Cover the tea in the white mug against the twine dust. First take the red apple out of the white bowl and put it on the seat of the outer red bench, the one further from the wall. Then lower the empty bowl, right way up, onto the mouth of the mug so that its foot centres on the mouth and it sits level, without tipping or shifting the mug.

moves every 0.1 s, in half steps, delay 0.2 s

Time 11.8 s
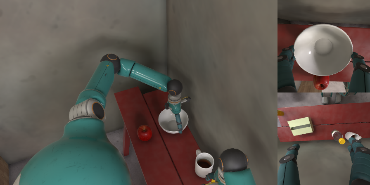C549 R544739342500600500469500595126t500425646i512574647m488574647e548692268 L517800466500600500531500405126t500580642i512422643m488420643e448720486

L527416444
L533430431500500500500
L539452420501500497500
L545474411500500496500
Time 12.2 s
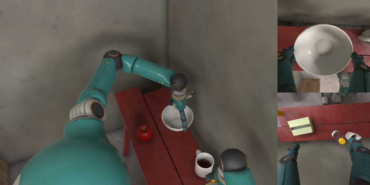C549 R544739342500600500469500595126t500425646i512574647m488574647e548692269 L522782455500600500531500405126t500580642i512422643m488420643e456718485

L546488409500500496500e576524468
L547494406502500495500e576524464
L547498406502500493500e576524457
L545500407502500493500
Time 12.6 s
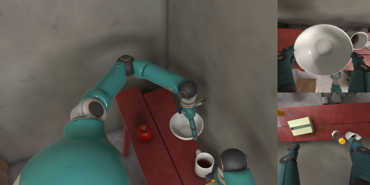C549 R544739342500600500469500595126t500425646i512574647m488574647e548692268 L531777436503600501531500405126t500580642i512422643m488420643e471723478

L543498412
L539500420500500496500
L532506434500500496500
L525510449502500495500m500531508
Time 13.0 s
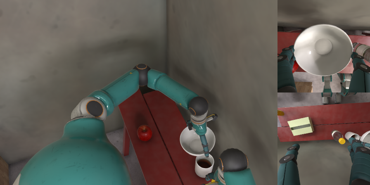C549 R544739342500600500469500595126t500425646i512574647m488574647e548692268 L541777416507600503531500405126t500580642i512422643m488420643e487728467

L513514469
L509516484
L502512495
hold
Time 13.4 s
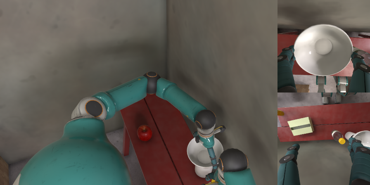C549 R544739342500600500469500595126t500425646i512574647m488574647e548692268 L545780407510599504531501405126t500580642i512422643m488420643e492730461

hold
hold
L500498500497500499500
L501502502496498500500
L500506500
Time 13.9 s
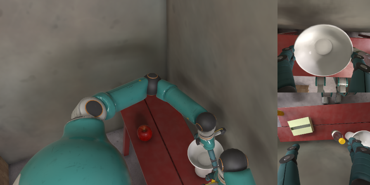C549 R544739342500600500469500595126t500425646i512574647m488574647e548692268 L545781406510599503531500405126t500580642i512422643m488420643e491731461

L498506501498500501500
L496506500
L496502500
L497500499499500503500
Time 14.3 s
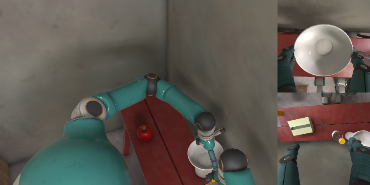C549 R544739342500600500469500595126t500425646i512574647m488574647e548692268 L545782407510600501532498405126t500580642i512422643m488420643e490732462

L502498499498500507500
L504498500496500510500
L504500500496500512500
L505500502496500512500
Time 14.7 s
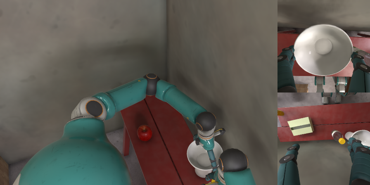C549 R544739342500600500469500595126t500425646i512574647m488574647e548692268 L545783406506600500532498405126t500580642i512422643m488420643e491732461

L507500502497500510500
L504500500
hold
hold
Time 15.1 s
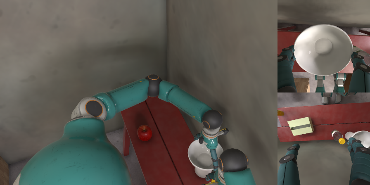C549 R544739342500600500469500595126t500425646i512574647m488574647e548692268 L546783407499600498532498405126t500580642i512422643m488420643e493731459

hold
L502500499501500502500t500472508i500521506m500523507
Lt500491504i500507503m500508503
L500500500t500501500i500499500m500499500
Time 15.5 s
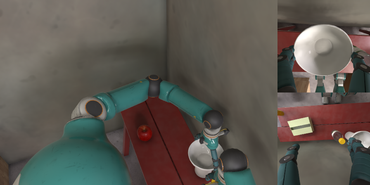C549 R544739342500600500469500595126t500425646i512574647m488574647e548692268 L546783407499600498532499405126t500580642i512422643m488420643e493731459

Lt500502500i500498499m500498499
Lt500502499i500497498m500497498
Lt500503498i500496497m500496497
Lt500509492i500490493m500491493
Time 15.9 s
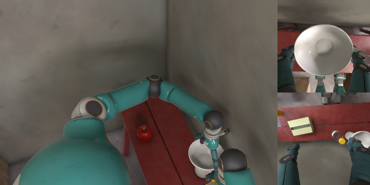C549 R544739342500600500469500595126t500425646i512574647m488574647e548692268 L546783407498600498532499405126t500584641i512419643m488418642e493731459

Lt500507495i500492495m500492495
Lt500503497i500496498m500496498
Lt500499501i500501501m500502502
L500498500t500503497i500497497m500498498
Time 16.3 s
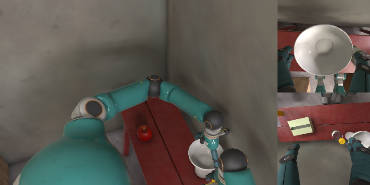C549 R544739342500600500469500595126t500425646i512574647m488574647e548692268 L546783407498600498532499405126t500590636i512411637m488410636e493731459

L500486500i500496497
L500470500i500496497
L500452500
L498434501
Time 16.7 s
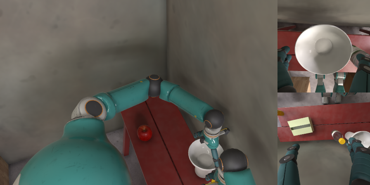C549 R544739342500600500469500595126t500425646i512574647m488574647e548692268 L546780407498600498532499405126t500593633i512409635m488409635e494730459

L496418506e507440512
L489412511e502420521
L479424523e488426529
L471446531e476452531
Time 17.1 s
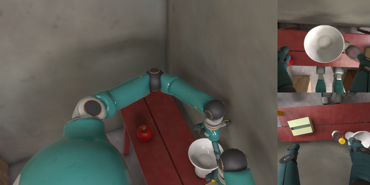C549 R544739342500600500469500595126t500425646i512574647m488574647e548692268 L545764408498600498532499405126t500593633i512408635m488408635e495718461

L474466527
L482478520
L491490510
hold
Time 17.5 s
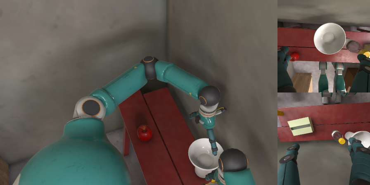C549 R544739342500600500469500595126t500425646i512574647m488574647e548692268 L540755413498600498532499405126t500593633i512408635m488408635e490711467

hold
hold
hold
hold
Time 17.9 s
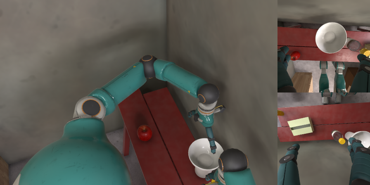C549 R544739342500600500469500595126t500425646i512574647m488574647e548692268 L540755414498600498532499405126t500593633i512408635m488408635e490711467

hold
hold
hold
hold
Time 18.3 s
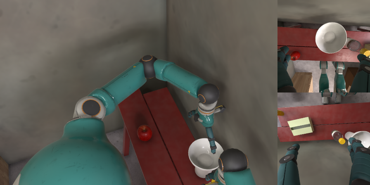C549 R544739342500600500469500595126t500425646i512574647m488574647e548692268 L540755414498600498532499405126t500593633i512408635m488408635e490711467

done
